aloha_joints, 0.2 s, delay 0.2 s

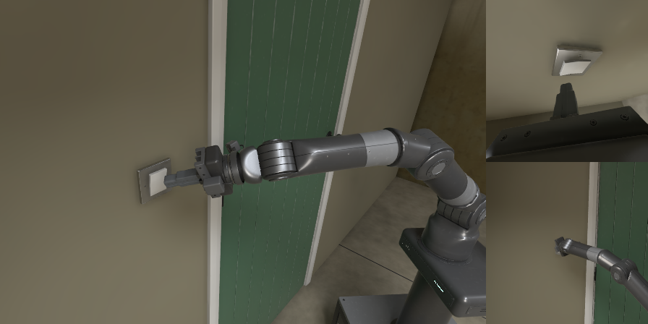R joints -26 48 -19 44 -37 26 123, 960 203 1217, 95 -14 -29, -32 -32 -89, 0. Camera 883 788 1569, -11 -88 -46, -99 9 5
[-0.451, 0.844, -0.331, 0.771, -0.647, 0.458, 2.150, 0.00]

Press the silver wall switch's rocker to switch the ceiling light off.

[-0.370, 0.900, -0.269, 0.669, -0.606, 0.468, 2.064, 0.00]
